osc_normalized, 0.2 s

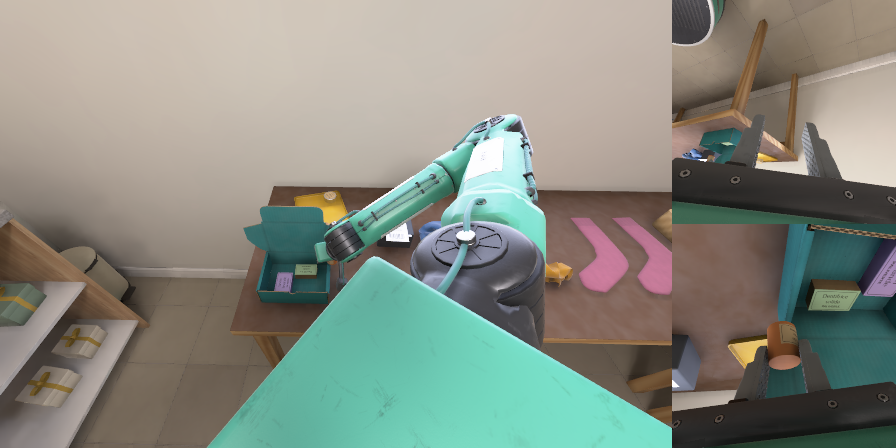R 394 -418 128, 41 -29 -86, 59 81 1, 31. L 679 326 229, 1 -57 -82, 100 1 0, 40. Base. Head -52 46. Camera 104 -64 740, 42 -54 -72, -79 -62 0

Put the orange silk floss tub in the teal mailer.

[0.141, 0.244, -0.038, 0.007, -0.001, -0.254, 0.50, 0.000, 0.000, 0.000, 0.000, 0.000, 0.000, 0.27, 0.000, 0.000, 0.000, 0.000, 0.000]
